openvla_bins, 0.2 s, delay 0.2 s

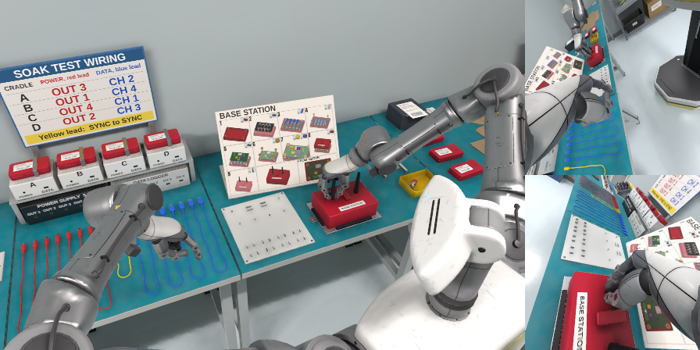R 226 63 1340, 2 76 65, -99 -7 11, 6, tips 16 38 135, 25 61 135, 7 60 135, -12 46 60. L -214 203 952, -11 81 58, -80 28 -53, 0, tips 27 -85 102, 31 -119 131, 6 -44 70, -11 -41 63. Base. Camera 998, -1 -76 -65

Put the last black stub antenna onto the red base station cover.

128 128 128 128 157 152 0 129 129 128 128 128 128 128 128 128 128 128 128 128 128 128 128 128 128 0 128 128 128 128 128 128 128 128 128 128 128 128 128 128 128
